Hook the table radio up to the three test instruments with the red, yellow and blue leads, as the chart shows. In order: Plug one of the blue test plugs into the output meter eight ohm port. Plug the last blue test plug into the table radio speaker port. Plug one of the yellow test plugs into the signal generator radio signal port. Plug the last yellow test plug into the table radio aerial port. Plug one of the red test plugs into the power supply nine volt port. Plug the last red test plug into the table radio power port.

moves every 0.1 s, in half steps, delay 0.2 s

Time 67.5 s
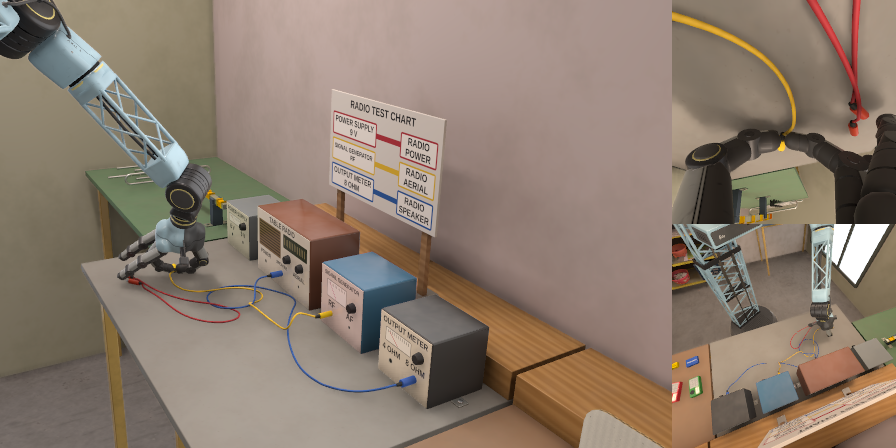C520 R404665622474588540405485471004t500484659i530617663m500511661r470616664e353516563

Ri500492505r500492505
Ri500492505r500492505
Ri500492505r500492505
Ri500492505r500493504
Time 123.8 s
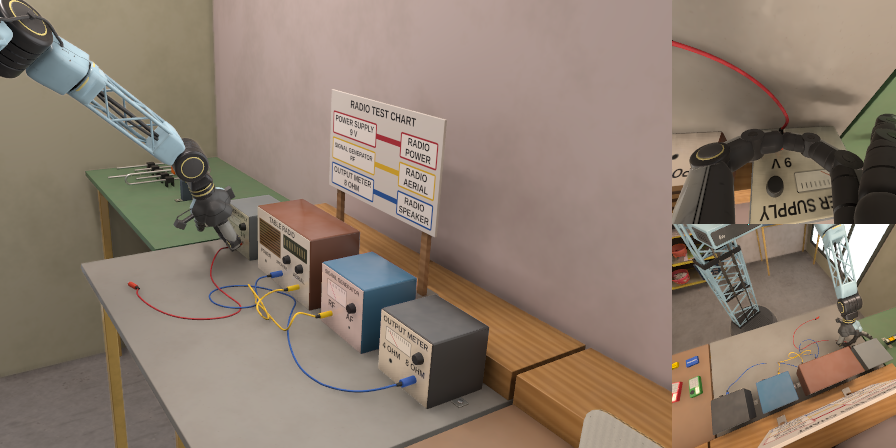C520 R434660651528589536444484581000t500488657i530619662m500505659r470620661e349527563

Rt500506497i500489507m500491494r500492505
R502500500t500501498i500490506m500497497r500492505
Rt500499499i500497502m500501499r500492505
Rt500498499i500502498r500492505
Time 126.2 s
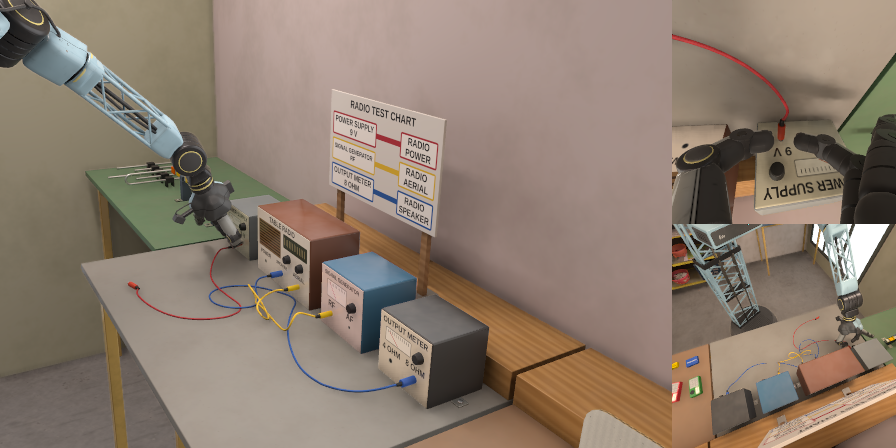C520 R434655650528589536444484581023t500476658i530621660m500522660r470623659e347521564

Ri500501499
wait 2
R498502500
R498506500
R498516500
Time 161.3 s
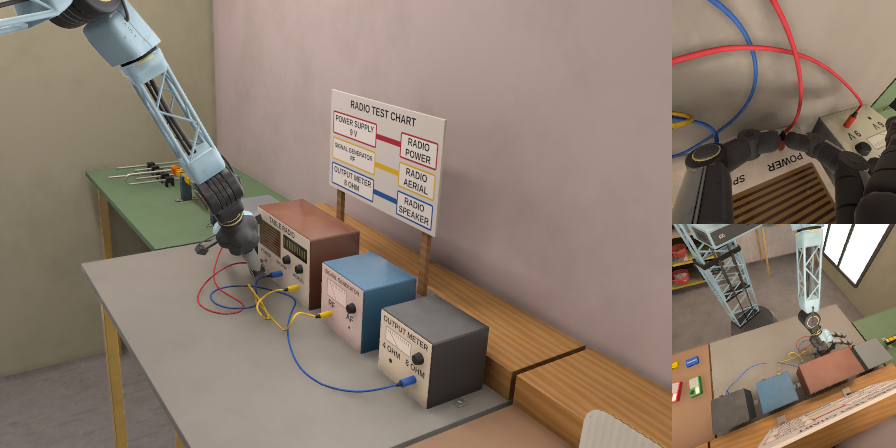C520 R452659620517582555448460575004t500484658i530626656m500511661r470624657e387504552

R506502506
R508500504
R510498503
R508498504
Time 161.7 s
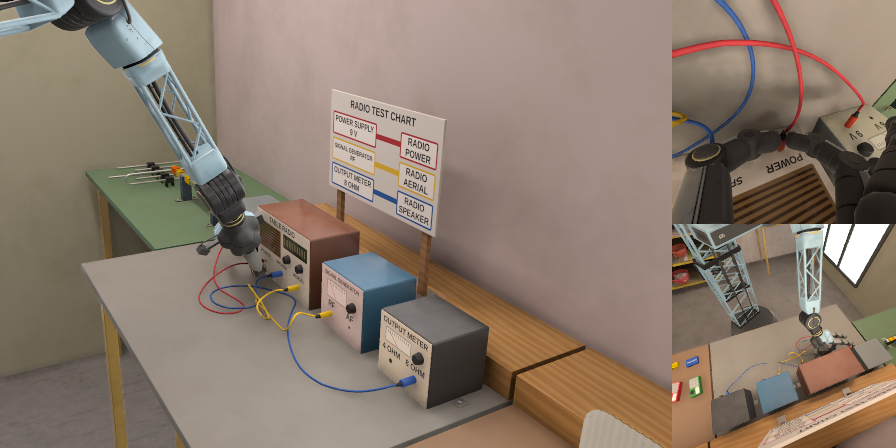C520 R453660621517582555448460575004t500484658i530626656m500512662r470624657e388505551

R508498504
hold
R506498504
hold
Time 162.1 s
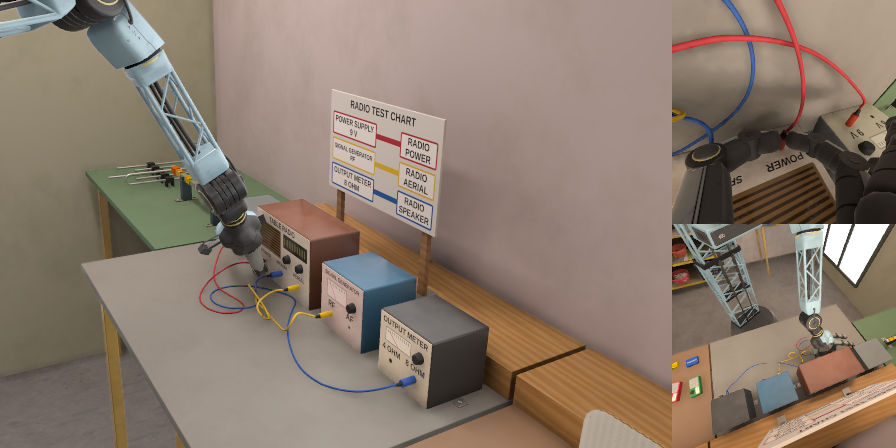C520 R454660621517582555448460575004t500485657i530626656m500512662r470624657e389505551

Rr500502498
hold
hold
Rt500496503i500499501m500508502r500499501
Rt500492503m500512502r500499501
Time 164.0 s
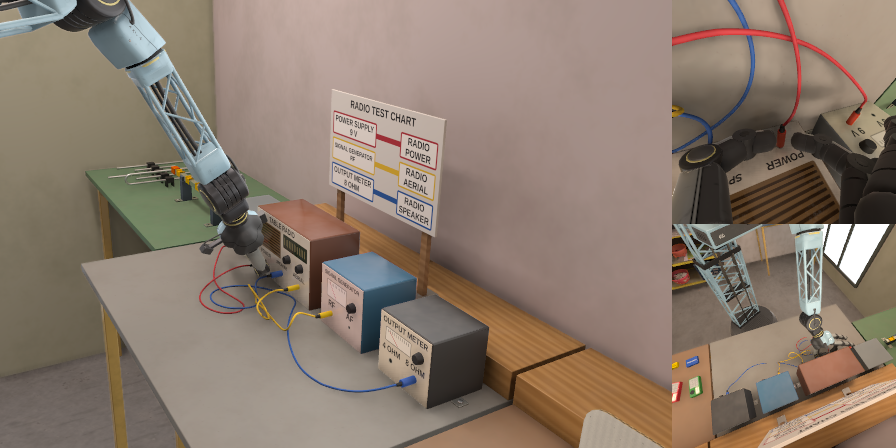C520 R454660622517582555448460575017t500479658i530625656m500519660r470625657e389505551

R488508493
R490508493
R492504496t500501500
hold
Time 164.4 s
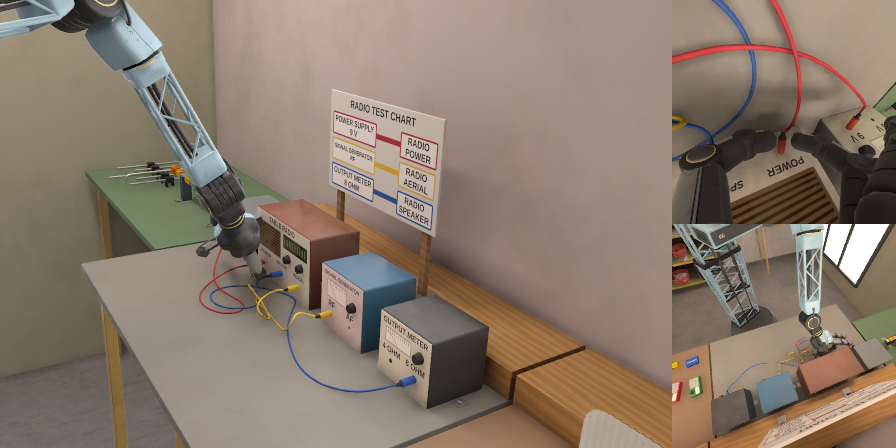C520 R452661621517581555448460575017t500479658i530625656m500519660r470625657e387506552

hold
R500500498
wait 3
R500500502t500504500m500496500
R500502502t500505500m500495500
Rm500495500
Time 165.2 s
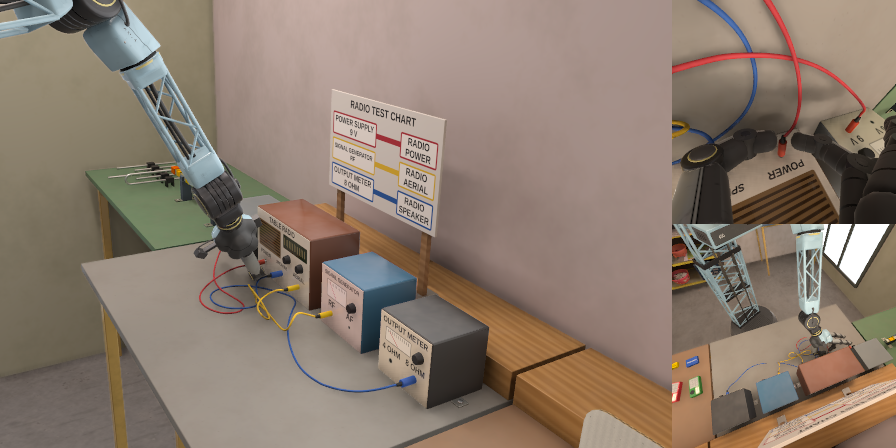C520 R451662620517582555448460575015t500480658i530625656m500518660r470625657e387506552

Rt500504500m500495500
Rt500504500m500495500
Rt500504500m500495500
R500500500t500504499m500494499
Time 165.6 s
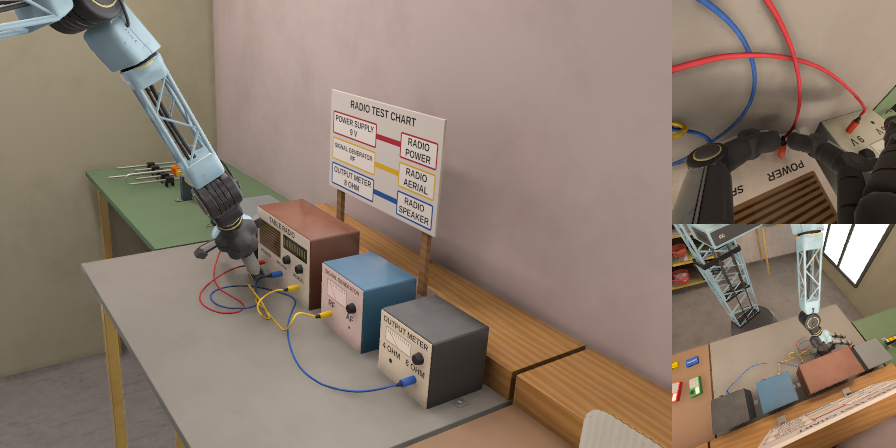C520 R451662620517582555448460575005t500484658i530625656m500513661r470625657e387506552

Rt500499499m500494499e496502502
Rt500500499m500498499
Rt500504497i500498502m500493495r500498502
R502496500t500510495i500496504m500486491r500493506
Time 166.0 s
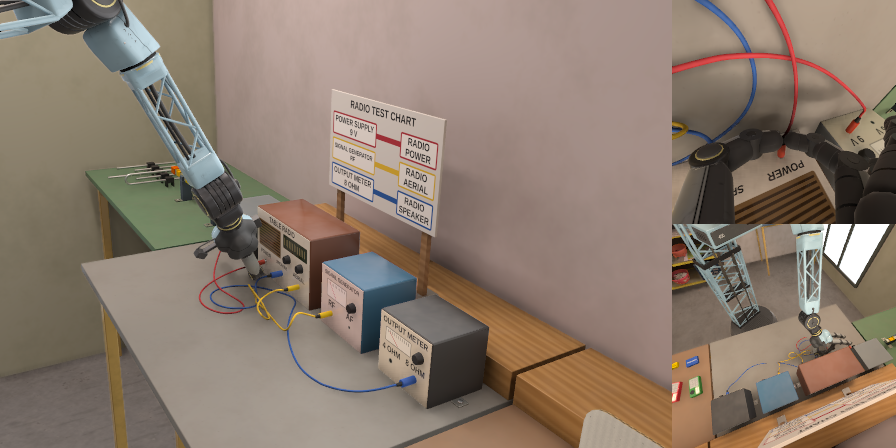C520 R451662620517582555448460575002t500485659i530625656m500510662r470625657e386507552

R502494500t500515491i500493506m500479485r500493506
R502490500t500515491i500492506m500478485r500492506
R504490502i500492506r500492506
R506492504i500492506r500492506
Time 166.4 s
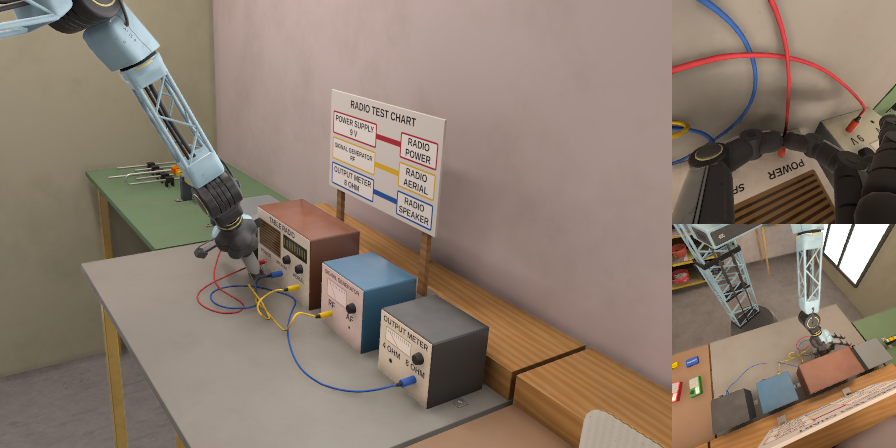C520 R451661620517582555449460576000t500486658i530619662m500509660r470618662e386506552

R508494506i500492505m500478485r500492505
R512496509t500515490i500492505r500492505
R515496511i500492505r500492505
R515498511i500492505r500492505
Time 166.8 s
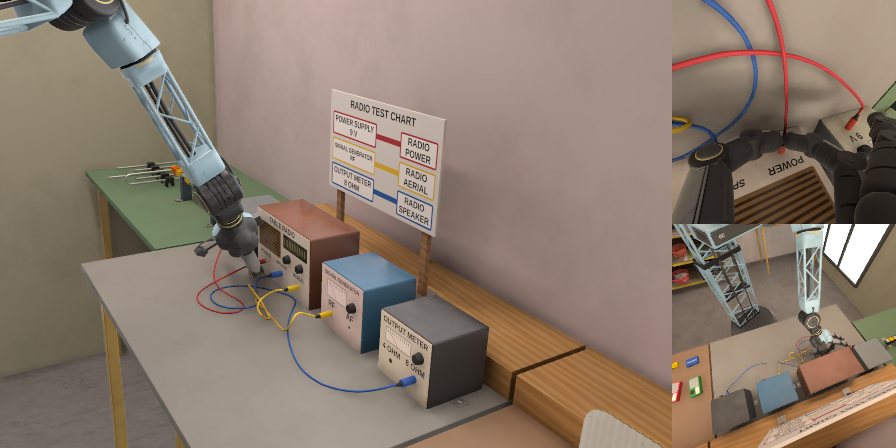C520 R452660620517582555449460576000t500486658i530609668m500509660r470608669e387505552

R517496511i500492504r500492505
Ri500491504r500493503
Ri500492504r500496502
hold
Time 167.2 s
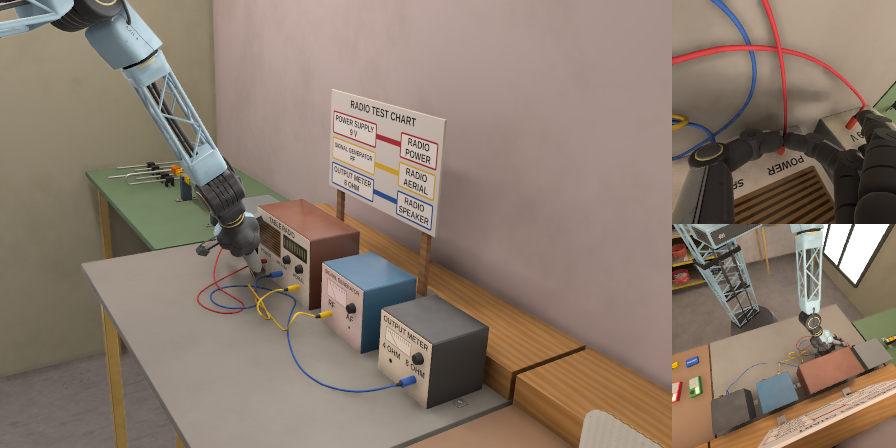C520 R452660621517582555449460576000t500486658i530599674m500509660r470599675e388506551

Rr500497501
hold
hold
R514496509t500513492i500503499m500480487r500502499
R512496507t500504496i500514493m500493493r500514493
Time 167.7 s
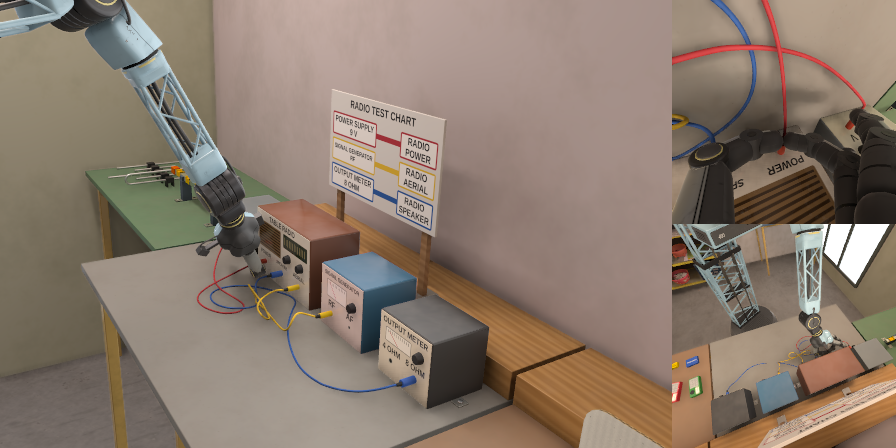C520 R452660621517582555449460576000t500486658i530594676m500509660r470594676e388506551

R508496506t500493500i500521487m500507498r500526484
R504496502500498500500t500490500i500524484m500512500r500522486
R500496498t500489500i500518487m500514501r500516489
R498496496t500490501i500512491m500509502r500509492
R496496494t500496500m500503501
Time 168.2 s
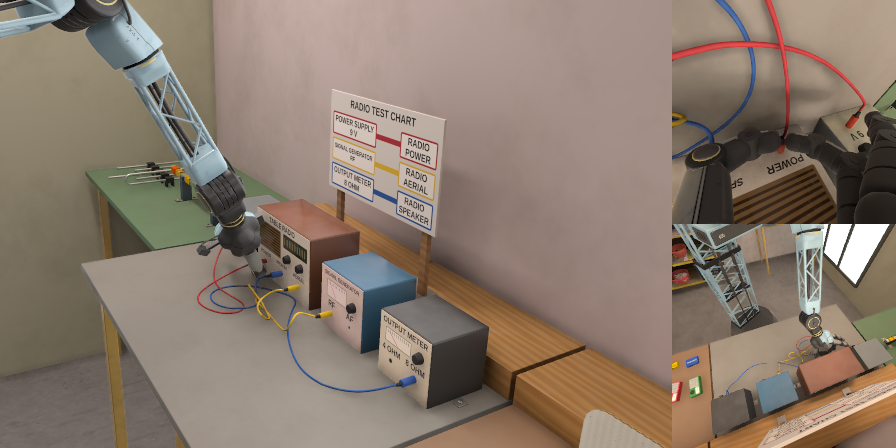C520 R453660621517582555448459575012t500481658i530616663m500516659r470617663e388505551

R496488492t500499500r500503497
R493482488t500501500
R495478486
R497480488t500501500
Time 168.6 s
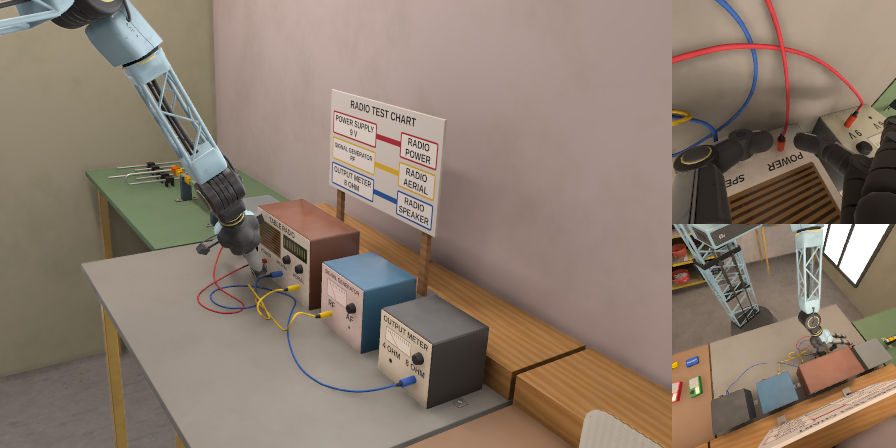C520 R452658619517582555448460575024t500475658i530625657m500522660r470624657e387502551

R500488492
R500494496
hold
hold
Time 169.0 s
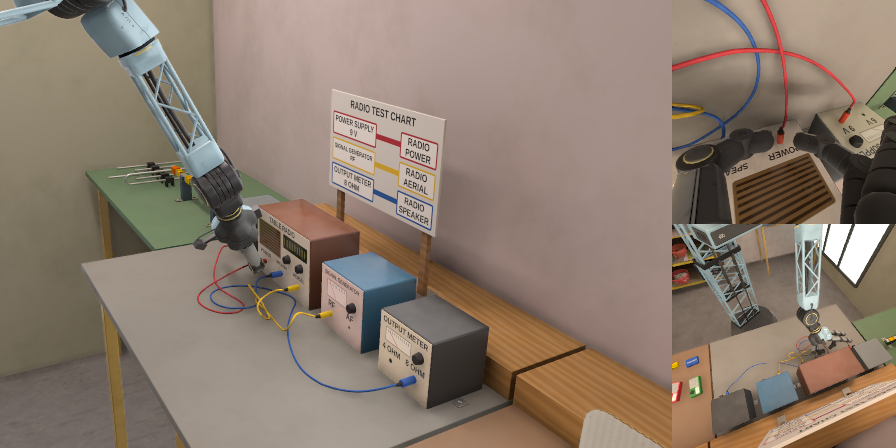C520 R452655618517582555448460575023t500476658i530625657m500522660r470625656e387500551

hold
hold
R494496496t500497500m500504500
R486490491498500498500t500493500m500507500
R473480485496500498500t500490501m500510500
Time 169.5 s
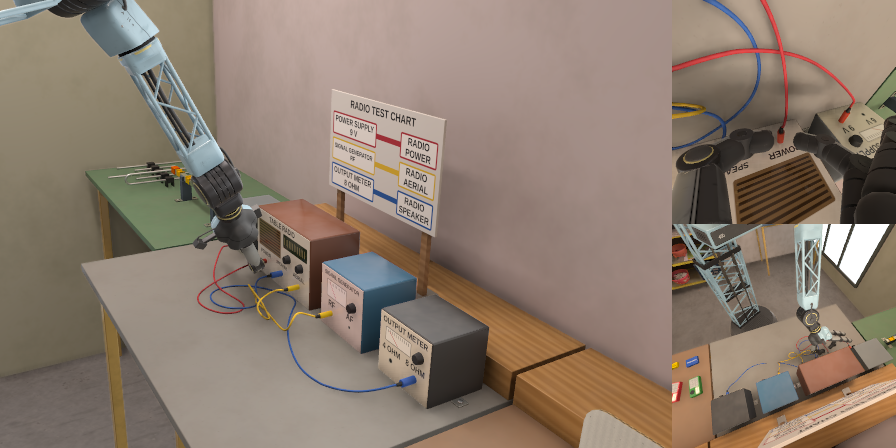C520 R451655617517582555448460575023t500476658i530625657m500522660r470625657e387499551

R463472480494500496500t500489502m500511501
R450464470490500495500e440450509
R440454465488498495500t500495501e430440508
R428446460486498495500
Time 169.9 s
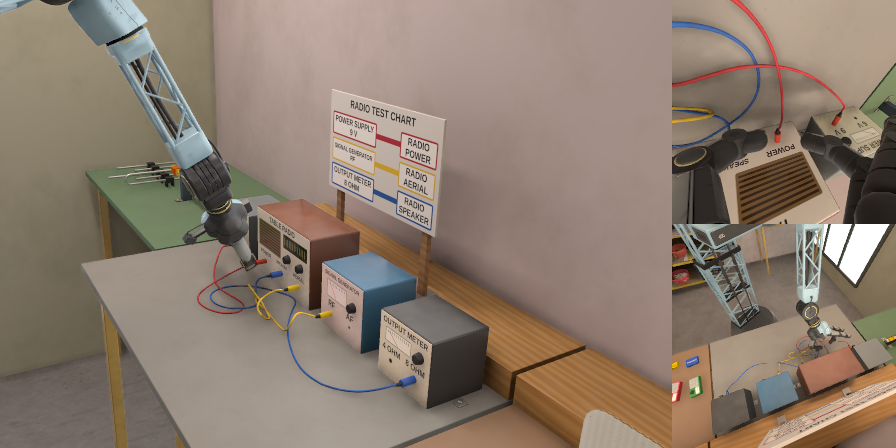C520 R444650613519583552447464577045t500465659i530625657m500533661r470625657e378492552

R424442454484500493500
R419442452484500493500
R420442454484500493500
R426446458484500495500
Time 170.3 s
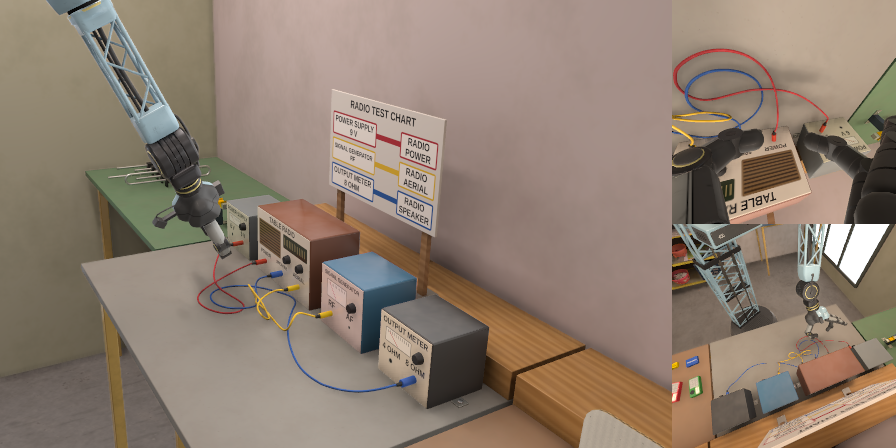C520 R429638604522587544445474579049t500463659i530625657m500535661r470625657e361477552

R432452461486500495500
R444460467488500495500
R455468472490500497500
R469476482492500498500
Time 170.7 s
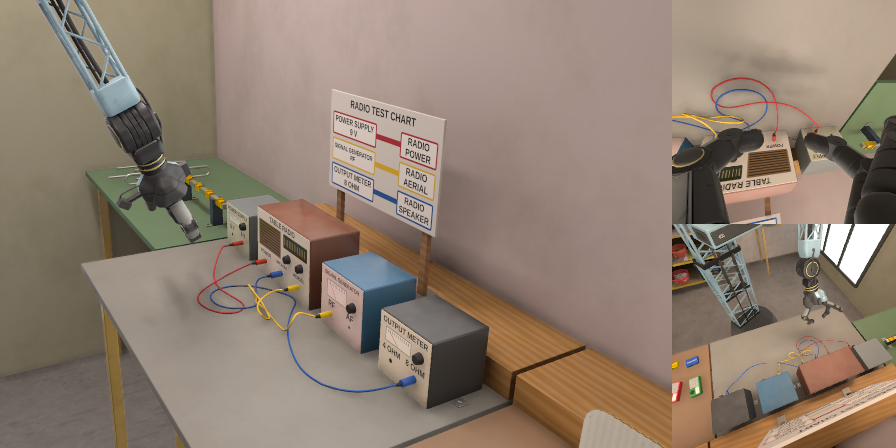C520 R415628596526590536444484581049t500463659i530625657m500535661r470625657e347464548

R481486489494500498500
R490494497
hold
hold
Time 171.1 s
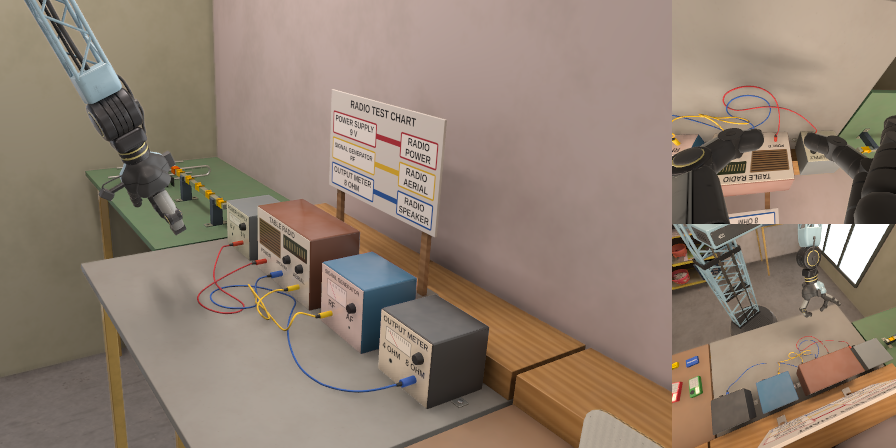C520 R411625593527591532444488582049t500463659i530625657m500535661r470625657e343460546

hold
hold
hold
hold
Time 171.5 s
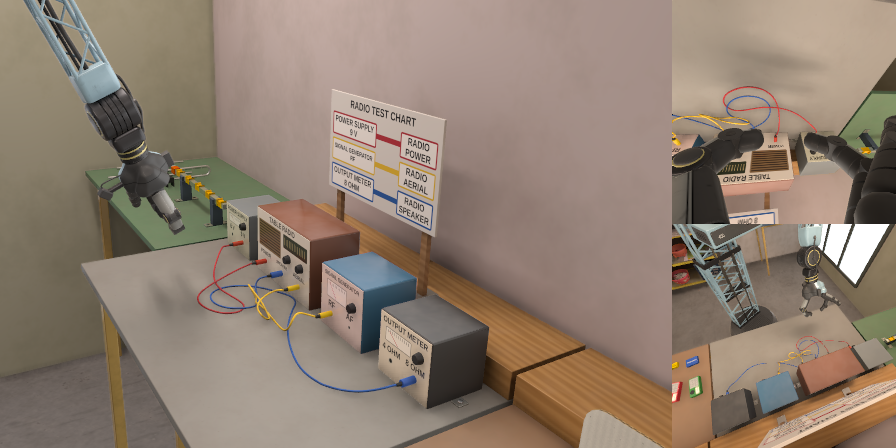C520 R411625593527591532444488582049t500463659i530625657m500535661r470625657e344459546

hold
hold
hold
hold
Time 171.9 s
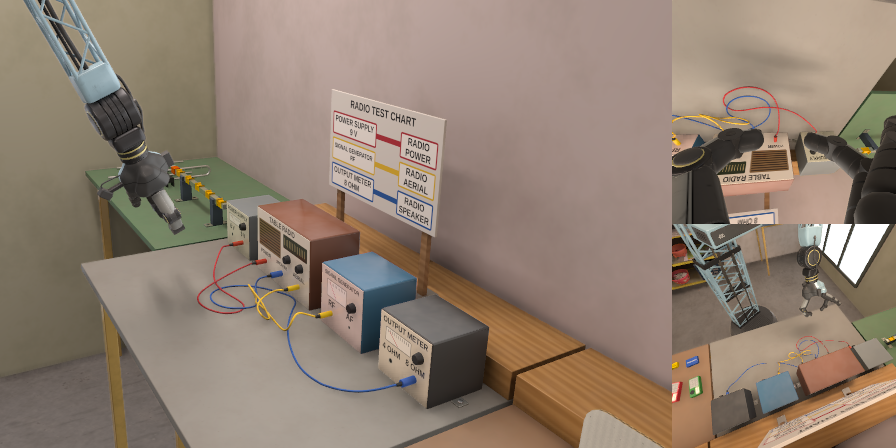C520 R411625593527591532444488582049t500463659i530625657m500535661r470625657e344459546

hold
hold
hold
hold
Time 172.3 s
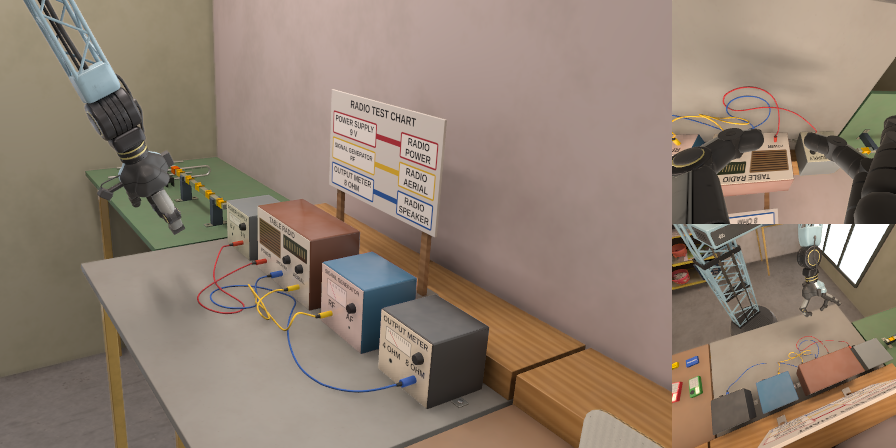C520 R411625593527591532444488582049t500463659i530625657m500535661r470625657e344459546

done
